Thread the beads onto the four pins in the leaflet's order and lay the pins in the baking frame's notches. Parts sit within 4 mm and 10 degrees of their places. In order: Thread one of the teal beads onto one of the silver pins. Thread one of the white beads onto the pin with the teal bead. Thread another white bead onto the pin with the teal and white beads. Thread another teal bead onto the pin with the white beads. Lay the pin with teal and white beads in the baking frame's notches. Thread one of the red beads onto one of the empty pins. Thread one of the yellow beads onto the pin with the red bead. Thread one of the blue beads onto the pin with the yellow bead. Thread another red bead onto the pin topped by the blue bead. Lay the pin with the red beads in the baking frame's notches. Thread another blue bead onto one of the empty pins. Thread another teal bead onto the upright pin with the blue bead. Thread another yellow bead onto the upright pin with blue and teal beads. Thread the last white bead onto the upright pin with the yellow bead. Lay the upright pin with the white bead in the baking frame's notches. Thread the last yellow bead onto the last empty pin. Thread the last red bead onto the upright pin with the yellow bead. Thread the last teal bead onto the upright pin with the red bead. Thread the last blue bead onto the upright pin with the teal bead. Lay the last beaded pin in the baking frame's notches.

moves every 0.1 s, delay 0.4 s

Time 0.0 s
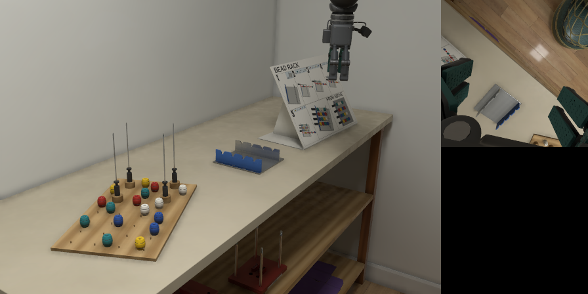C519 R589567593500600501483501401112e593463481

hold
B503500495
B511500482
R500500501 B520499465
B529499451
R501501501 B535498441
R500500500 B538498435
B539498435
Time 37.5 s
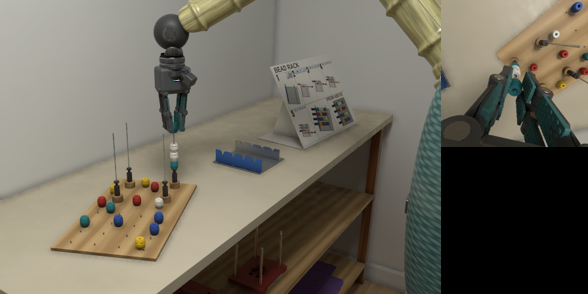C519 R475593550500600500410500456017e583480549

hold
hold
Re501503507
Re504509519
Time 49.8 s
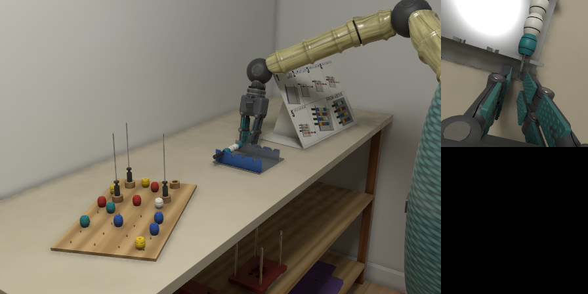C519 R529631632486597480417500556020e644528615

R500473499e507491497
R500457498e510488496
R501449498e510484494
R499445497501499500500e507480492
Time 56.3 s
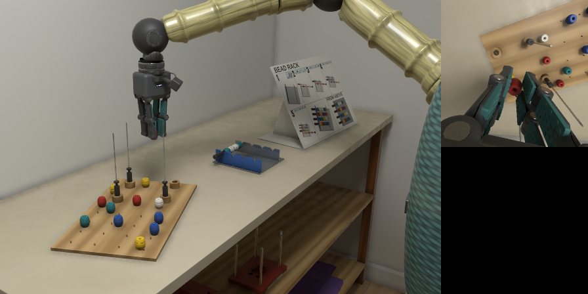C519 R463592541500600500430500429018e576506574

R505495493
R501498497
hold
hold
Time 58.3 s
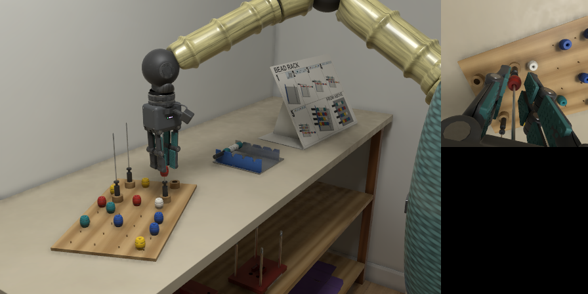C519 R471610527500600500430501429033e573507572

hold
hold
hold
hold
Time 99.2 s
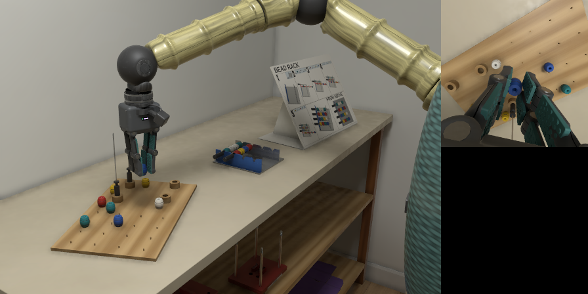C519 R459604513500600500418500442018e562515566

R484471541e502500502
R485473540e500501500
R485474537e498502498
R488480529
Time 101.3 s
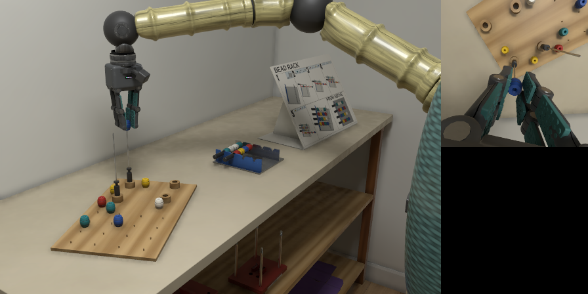C519 R444593550500600500418500442018e562521571

hold
hold
hold
hold
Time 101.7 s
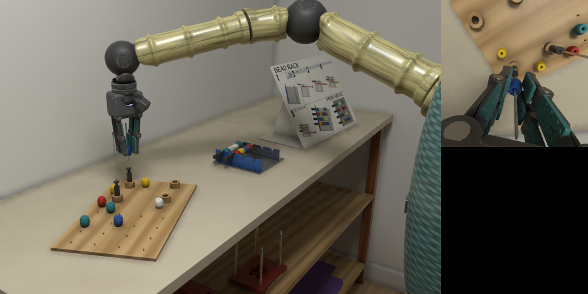C519 R444609550500600500418500442023e560528573

hold
R500489500
R501476500
R501462499e505485496
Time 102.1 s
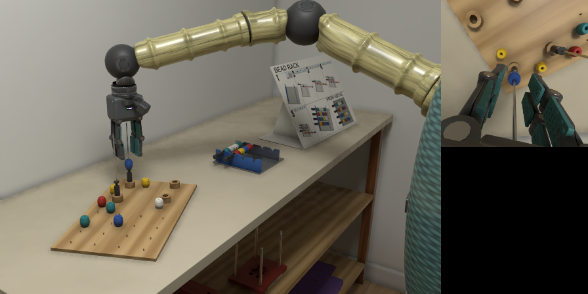C519 R444610550500600500418500442036e560529573

R500454499e505483494
R500451498e505481493
R500454493e503482491
R498467482
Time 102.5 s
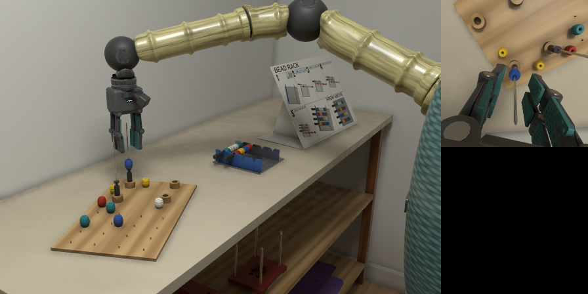C519 R444603550500600500418500442036e561526572

R496480470
R495491457
R495496450e489494480
R495499447e487497479
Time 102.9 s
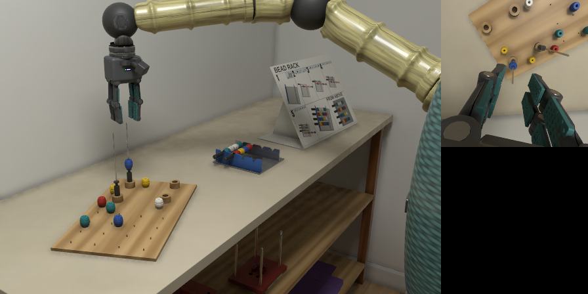C519 R444583548500600500418500442036e563518569

R495501451e487497478
R496507457e488500481
R497515467
R498530481
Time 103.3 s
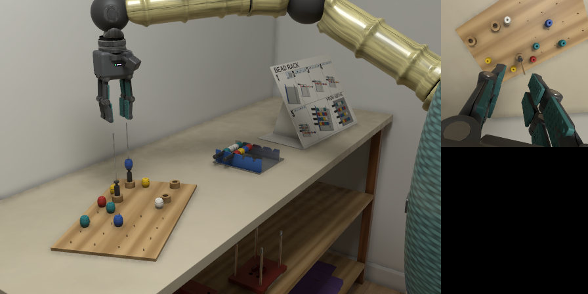C519 R442580529500600500418500442036e559514561

R499543492e492517504
R499550499e493521508
R500548501e494520507
R501537500e495516505
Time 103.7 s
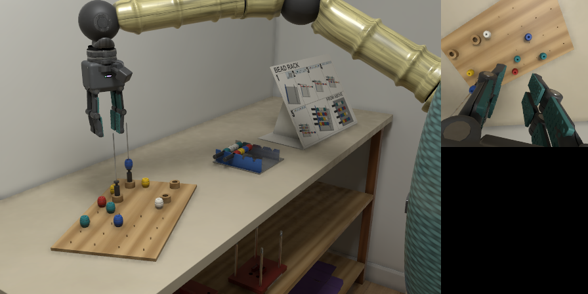C519 R440584512500600501418500442036e554514553

R500524500
R500512500
hold
hold
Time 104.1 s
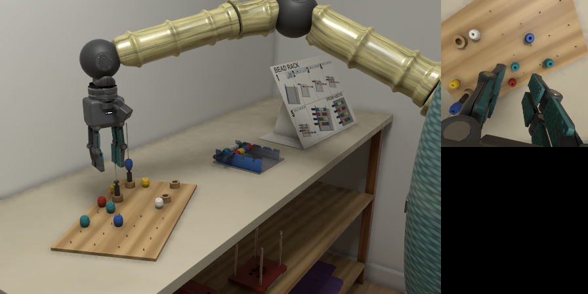C519 R440605511500600500418500442036e550522554

hold
hold
R499511500
R499525500
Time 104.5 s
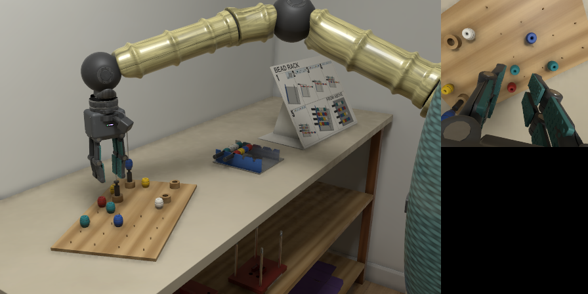C519 R440610511500600500418500442036e549525555

R499538500e493520503
R499543500e493523504
R500536500
R500524499
R500511499
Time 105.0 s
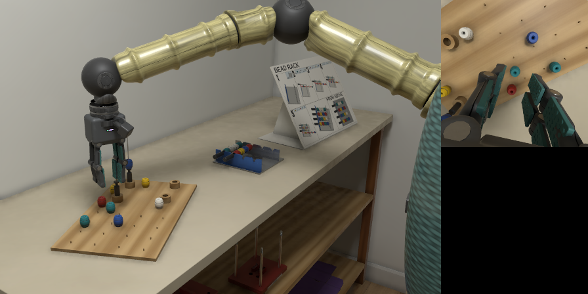C519 R440615511500600500418500442036e548527555

R500504500
hold
R500499500500500500464
hold
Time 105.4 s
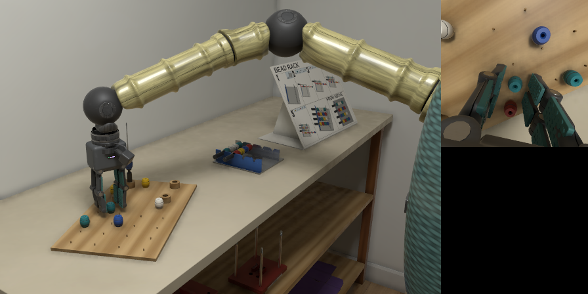C519 R440630511500600500418500442036e546534555

R500500499
hold
hold
hold
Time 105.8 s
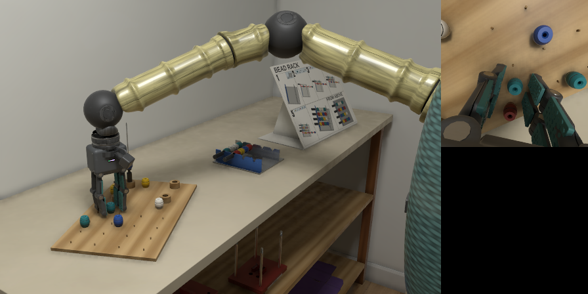C519 R440631512500600500418500442036e545535555

R500489500
R500476500e505491502
R501462500
R501453500
R500447500e509476497
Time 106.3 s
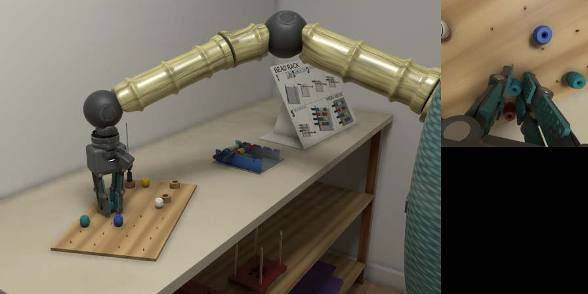C519 R440631511500600500418500442018e545535555

R500446499e509479497
R501448500e508479496
R500448501e508480495
R501454505
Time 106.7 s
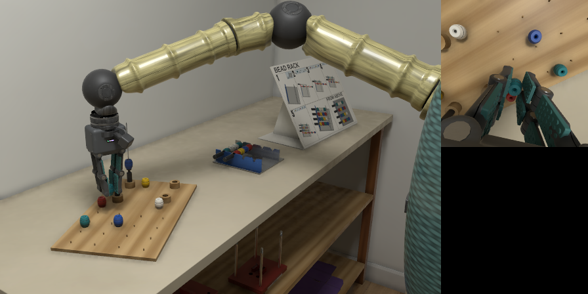C519 R440616512500600500418500442018e548527555

R502462513
R503475528
R505486541e513499519
R506493549e514504524
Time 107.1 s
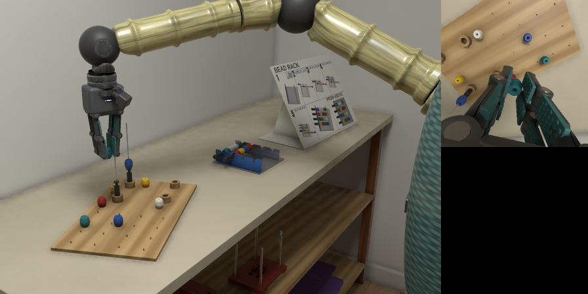C519 R440593512500600500418500442018e552518554

R507494552e515504524
R507495550e514503521
R506495547e513504519
R504497537e509503513
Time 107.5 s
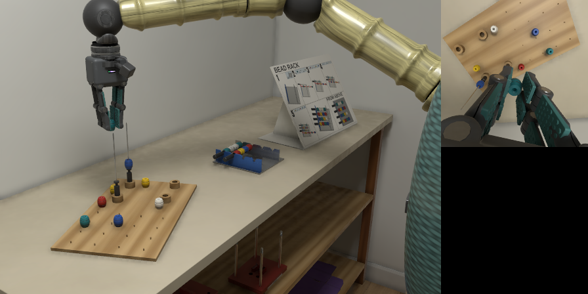C519 R441581523500600500418500442018e557514557

R503498526
R502498512
hold
hold
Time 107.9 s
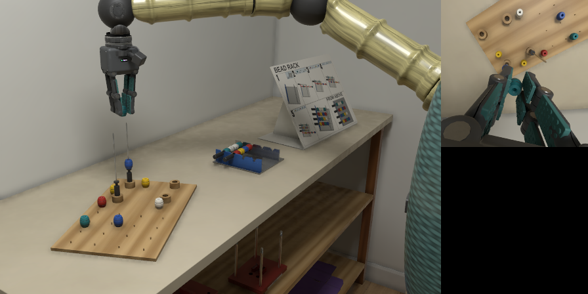C519 R444579544500600500418500442018e562516567

hold
R498509496
R497518493
R498521494
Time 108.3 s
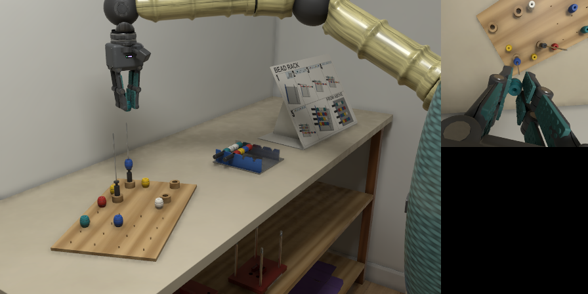C519 R445578552500600500418500442018e564516569

R499518498
R500523500e499511506
R500532499e498516508
R499543500e497518508
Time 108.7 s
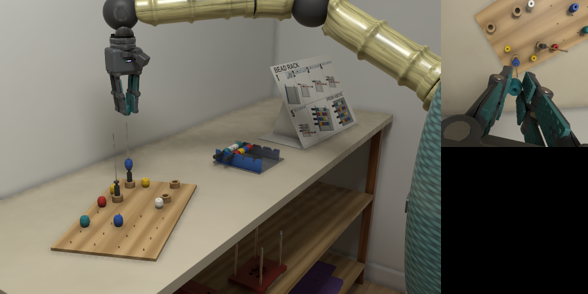C519 R444582550500600500418500442017e563517569

R500545500e496518507
R501538499e497516506
R500527500500500501515
R500513500
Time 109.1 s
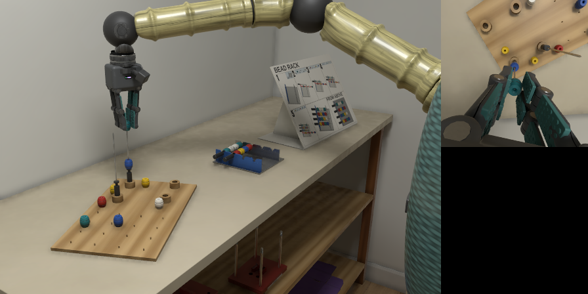C519 R444593549500600500418500442017e562522571

R500504499
hold
hold
R500500500
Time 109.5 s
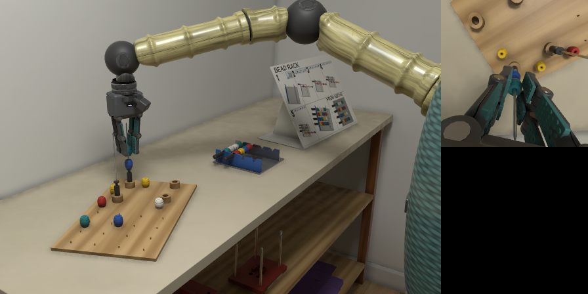C519 R444609550500600500418500442018e560528573

hold
hold
R500489500
R500478500
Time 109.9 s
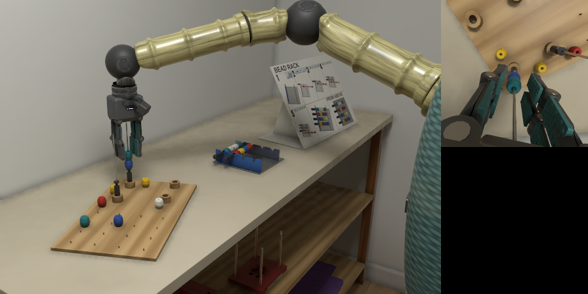C519 R444611549500600500418500442033e560529573

R501464499e504486496
R501456499e504485495
R498451498e503482491
R496454493e499482487
R491464486e492488483
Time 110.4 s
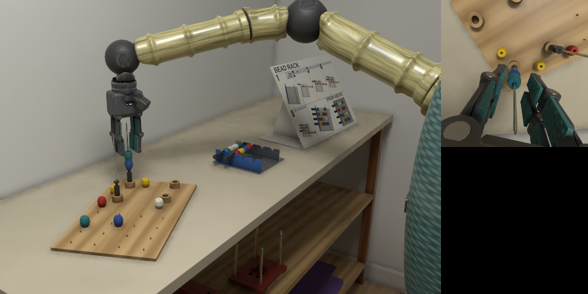C519 R444606550500600500418500442033e561526572

R486478480e486496480
R484498479
R485516481
R490533487
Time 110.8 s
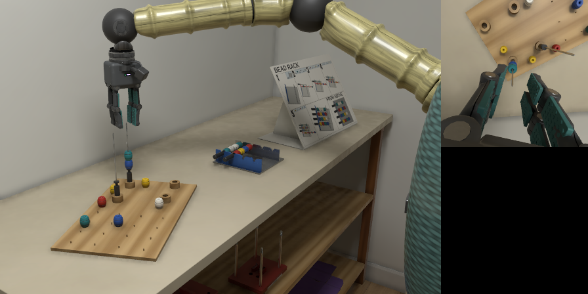C519 R443586548499600500418500442033e562519569

R495544492e491519502
R498548497e494521507
R499545500e495520507
R500534500
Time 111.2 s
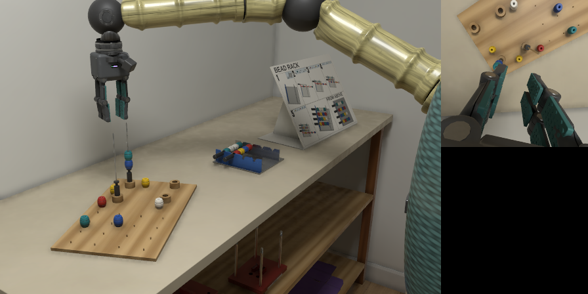C519 R437584540500600500418500442033e556519561

R501524500
R501511500
hold
hold
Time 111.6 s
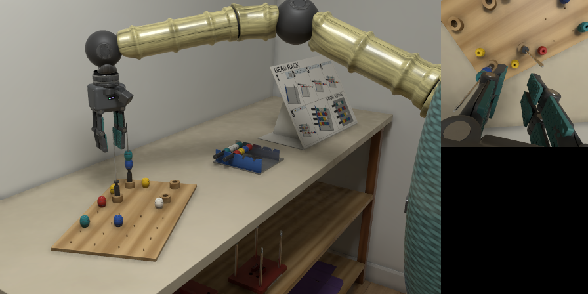C519 R436603538500600500418500442033e553528562

hold
R500508499
R500518499
R500526499e496514503
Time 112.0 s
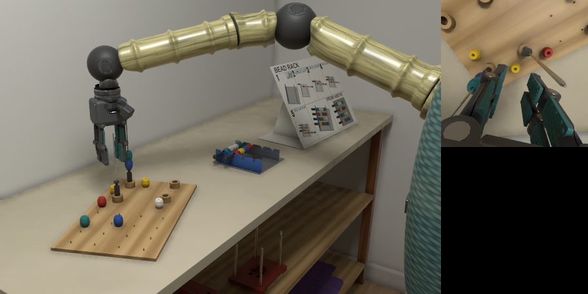C519 R436610538500600500418500442033e552530563

R500529499e496516504
R500530500
R501528500
R500522500
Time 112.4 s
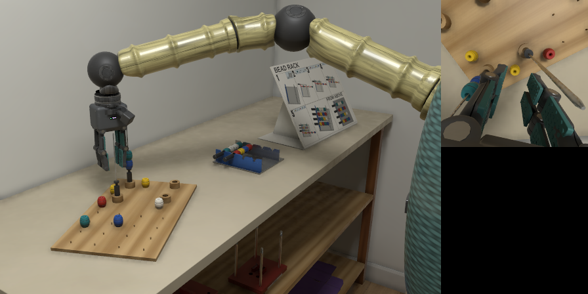C519 R436615538500600500418500442033e552531563

R500516500
R500509500
R500503499
hold
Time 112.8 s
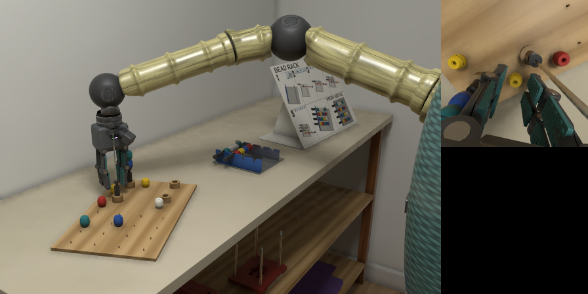C519 R436627538500600500418500442033e550538564

R500499500500500500467
R500500500
hold
hold
